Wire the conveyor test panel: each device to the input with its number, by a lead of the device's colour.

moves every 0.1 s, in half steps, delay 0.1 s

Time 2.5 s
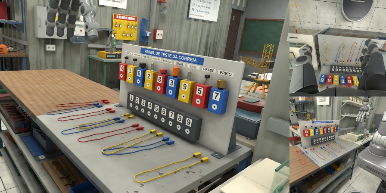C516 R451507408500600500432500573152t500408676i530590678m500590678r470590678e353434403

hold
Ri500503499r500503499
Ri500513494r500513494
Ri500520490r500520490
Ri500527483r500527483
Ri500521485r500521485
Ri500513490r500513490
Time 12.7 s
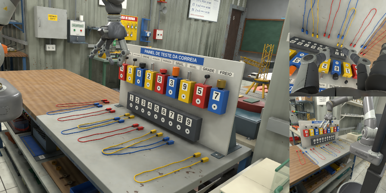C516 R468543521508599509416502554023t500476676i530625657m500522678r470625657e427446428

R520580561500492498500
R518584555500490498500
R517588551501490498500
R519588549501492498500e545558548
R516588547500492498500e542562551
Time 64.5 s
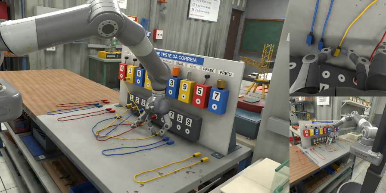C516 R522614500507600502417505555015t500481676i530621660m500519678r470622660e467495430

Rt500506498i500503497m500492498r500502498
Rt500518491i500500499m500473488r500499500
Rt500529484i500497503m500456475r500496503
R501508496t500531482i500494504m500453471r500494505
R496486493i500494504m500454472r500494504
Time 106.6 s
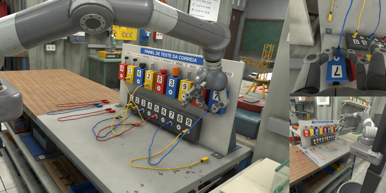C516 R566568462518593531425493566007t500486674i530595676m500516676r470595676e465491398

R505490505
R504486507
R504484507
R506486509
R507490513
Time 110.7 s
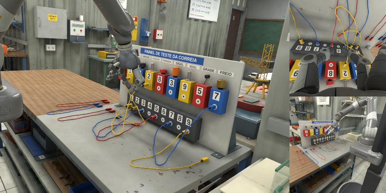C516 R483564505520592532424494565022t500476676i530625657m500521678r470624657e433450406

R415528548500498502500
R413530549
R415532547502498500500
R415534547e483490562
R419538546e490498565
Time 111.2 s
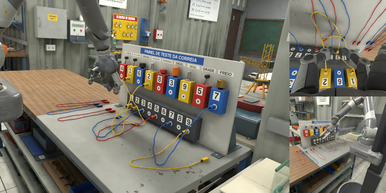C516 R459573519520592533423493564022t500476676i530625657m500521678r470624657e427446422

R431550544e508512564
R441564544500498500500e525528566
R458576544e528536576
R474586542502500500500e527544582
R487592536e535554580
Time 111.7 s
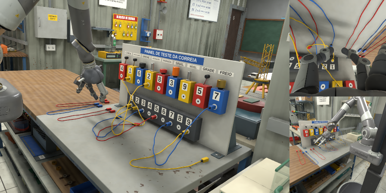C516 R445592532520592534423493563022t500476676i530625657m500521678r470624657e433454443

R500592531e540562568
R508576523e538558550
R508556515
R506528507
hold
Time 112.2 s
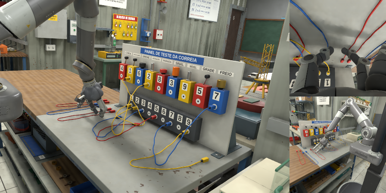C516 R446610537520592534423493563022t500476676i530625657m500521678r470624657e441467456

hold
hold
R508508498
R511516495500498500500
R509518496
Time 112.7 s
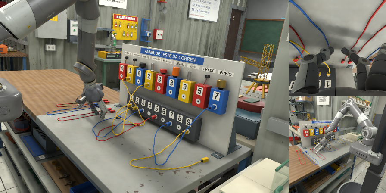C516 R447612537520592534423493563022t500476676i530625657m500521678r470624657e443468456

R503516497
R492510492
R480508485
R469508477
R467508475t500498501
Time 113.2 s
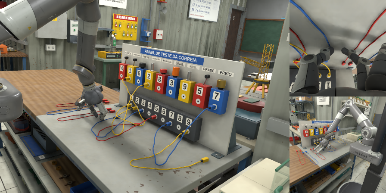C516 R445613535520592534422494562021t500477675i530625657m500521678r470624657e443469456

R469508475
R469508475
R467508475
R467508475t500498501
R467508475t500498501
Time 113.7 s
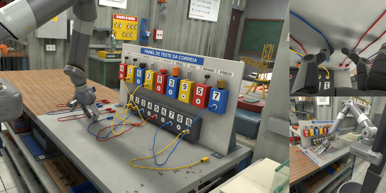C516 R437613529521591535422494562022t500476676i530625657m500521678r470624657e443468454

R467508475
R466508473
R466508473
R469508475
R472506478
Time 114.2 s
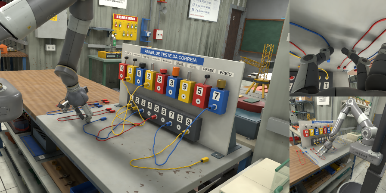C516 R429613523521591535422494562023t500476676i530625657m500521678r470624657e443467453

R480492485
R490478492
R500470498
R502470500t500501500
R500482500
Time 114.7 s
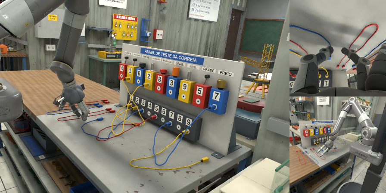C516 R427607521520592534422493563024t500475676i530625657m500521678r470624657e439461450

R500494500
hold
hold
R496474491
R489444482
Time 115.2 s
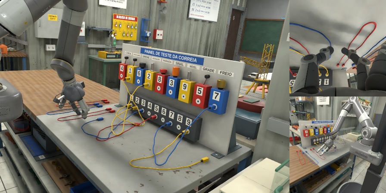C516 R426605520519592534422493563023t500475676i530625657m500521678r470624657e436458448

R488424478e448438441
R492416477498498500500e454446423
R504428491492498502500e472466433
R515448509488496503500e498490461
R520462522484494504500e517506479
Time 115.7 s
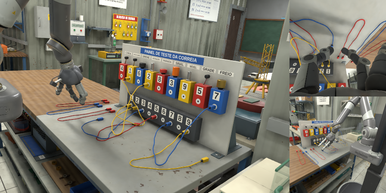C516 R426585517518593531421495562023t500475676i530625657m500521678r470624657e426446432

R534482537479492507500
R546506552475490508500
R546532552473490509500
R535550541475490506500
R533566531481492505500
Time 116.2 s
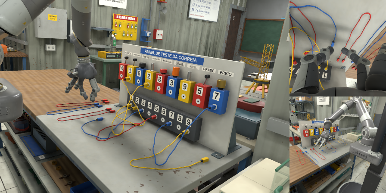C516 R436587527510599512417502555023t500475676i530625657m500522678r470624657e439457439

R538578529484494504500
R537574526490496502500e534566551
R528558520e522548531
R515530509e510524516
R505508503e503506503
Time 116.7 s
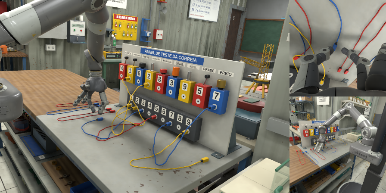C516 R444606534506600502414505552023t500475676i530625657m500522678r470624657e450477455

R502500501501500498500
hold
hold
R503508497500504500500
R511522495500508500500
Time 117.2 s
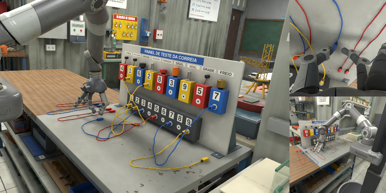C516 R445607534507600502415505553023t500475676i530625657m500522678r470624657e450477455

R510534498500508500500
R506536499
R501524498500502500500
hold
R500500500
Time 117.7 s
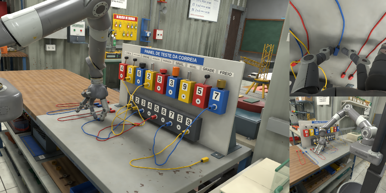C516 R446613533507600501417505556023t500475676i530625657m500522678r470624657e451481457

R500500500
hold
R500504500
R500506500t500504499m500498500
R500508500t500506499m500495500
hold
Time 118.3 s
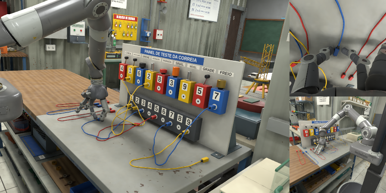C516 R446614533507600502417505556020t500477676i530625657m500521678r470624657e451481458

R501508498t500505500
R503510497t500504500m500496500
Rt500499500
R505512497t500508496i500499501m500487495r500498502
Rt500520490i500496504m500469485r500494505
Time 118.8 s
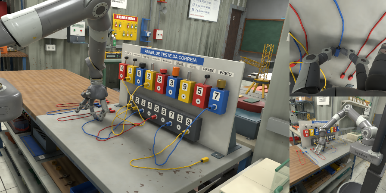C516 R446614534507600502417504556013t500481676i530625657m500517677r470624657e452481458

R503506497t500531483i500492507m500457473r500493506
R499484494i500491507r500492506e498490490
R494454491t500529485i500492506m500458474r500492506e492470477
R489424480i500492506r500492506e484448461
R488408470502500500500t500528485i500492505r500492505e476434448
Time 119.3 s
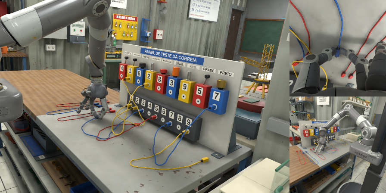C516 R445608532507600502417505556007t500485674i530614666m500515676r470614666e450475453

R492436477i500492505r500492505e482454461
R498476490r500492505e494484485
Ri500494503r500492505
hold
Ri500494503r500497501
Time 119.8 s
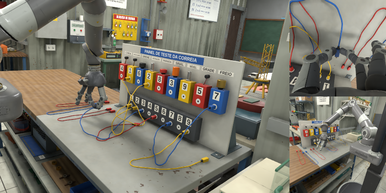C516 R444597528507600502417505556007t500485674i530603673m500515676r470601674e447469447

R500498498i500494503
R500472475502502500500r500499500
R498438445506502500500i500496502r500497501
R500428419508502500500
R508438409510502499500r500496501e445426398
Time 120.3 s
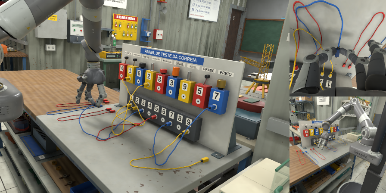C516 R444588520508600506418503557007t500485674i530596676m500515676r470597675e442458434

R521448412511504501500e423424408
R534450415509504502500e412432421
R550452419511504501500e415446433
R564458426513504501500e425460443
R576462433513504501500e444476452
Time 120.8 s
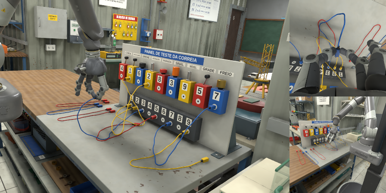C516 R451575498508599515420498559007t500485674i530595676m500515676r470594676e423443415

R584464439511504501500e473492451
R590466450511504501500e505508445
R598470463513504501500e527520446
R603476482513504501500
R603480500513504501500
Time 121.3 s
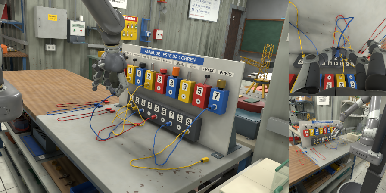C516 R475565483508596527422489562007t500485674i530595676m500515676r470594676e419442400

R603486517510504499500
R603490530510504498500
R597500541510504498500
R593512549510504499500
R588520560508502498500
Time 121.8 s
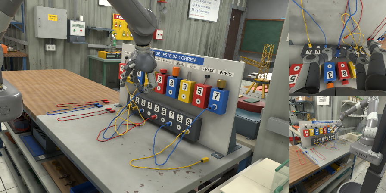C516 R506562490508592537424481563007t500485674i530595676m500515676r470594676e442459398

R579526567506502499500
R563524562
R549516547
R528506528
R509502510
